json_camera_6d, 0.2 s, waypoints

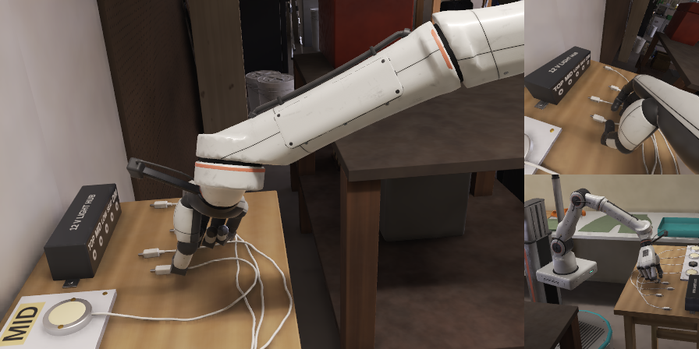R -138 142 855, -31 86 40, 2 -42 91, 12, tips 24 43 154, 25 91 157, 9 62 105, -14 57 94, -30 56 85. Camera 503, -6 -90 -42
{"arm": {"position": [-0.138, 0.142, 0.855], "rotation": [-0.950, -0.291, -0.118, 0.015, -0.419, 0.908], "gripper": 0.012, "thumb": [0.024, 0.043, 0.154], "index": [0.025, 0.091, 0.157], "middle": [0.009, 0.062, 0.105], "ring": [-0.014, 0.057, 0.094], "little": [-0.030, 0.056, 0.085]}}

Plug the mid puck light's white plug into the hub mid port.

{"arm": {"position": [-0.140, 0.146, 0.856], "rotation": [-0.950, -0.285, -0.129, 0.002, -0.418, 0.908], "gripper": 0.012, "thumb": [0.024, 0.043, 0.155], "index": [0.025, 0.091, 0.157], "middle": [0.008, 0.062, 0.105], "ring": [-0.014, 0.057, 0.095], "little": [-0.030, 0.056, 0.085]}}
